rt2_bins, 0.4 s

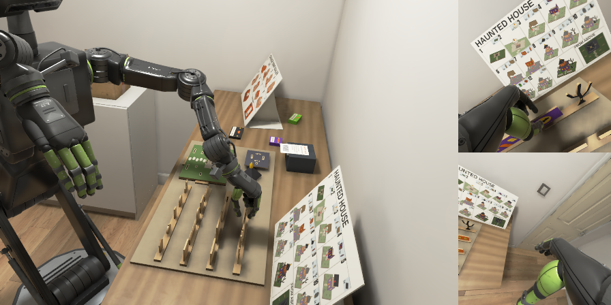R 535 -229 428, 0 0 -100, 100 0 0, 96, tips 15 -12 123, 21 106 124, 4 106 125, -13 107 122, -28 104 102. L 659 209 98, 4 -10 -99, -91 -42 1, 7, tips 15 -31 124, 15 -63 125, 6 -43 74, -10 -40 66, -22 -39 60. Base. Camera 1039 -524 806, -45 73 -52, 83 56 7

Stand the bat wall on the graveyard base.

0 128 128 128 128 128 128 0 128 128 128 128 128 128 128 128 128 128 128 128 128 128 128 128 128 117 128 128 128 235 128 128 128 128 128 128 128 128 128 128 128 128 128 128 128 128 128 128
